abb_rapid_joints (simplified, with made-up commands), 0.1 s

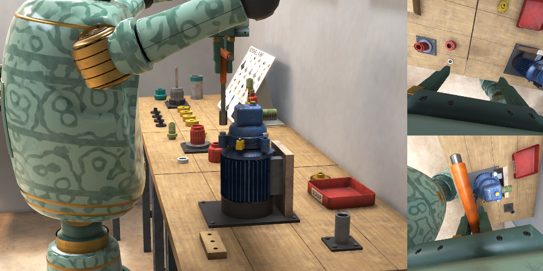R joints 120 15 -83 110 -104 116 -32, 344 -8 364, 0 -1 -100, 100 0 0, 16. L joints 142 64 -119 114 150 -115 83, 409 325 344, 0 0 -100, -2 -100 0, 110. Torso joints 323. Base. Camera 56 -1557 582, 15 96 -23, 99 -15 -1
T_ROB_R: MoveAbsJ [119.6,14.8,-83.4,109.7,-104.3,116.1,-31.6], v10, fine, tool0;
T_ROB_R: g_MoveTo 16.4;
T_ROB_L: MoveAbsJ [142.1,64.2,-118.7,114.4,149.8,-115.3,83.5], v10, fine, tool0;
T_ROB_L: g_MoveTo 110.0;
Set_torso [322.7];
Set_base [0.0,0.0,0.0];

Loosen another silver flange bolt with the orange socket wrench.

T_ROB_R: MoveAbsJ [117.4,14.4,-82.7,110.3,-106.2,116.1,-30.0], v100, fine, tool0;
T_ROB_R: g_MoveTo 0.0;
T_ROB_L: MoveAbsJ [142.1,64.3,-118.7,114.4,149.8,-115.3,83.5], v10, fine, tool0;
Set_base [-0.1,0.0,0.0];
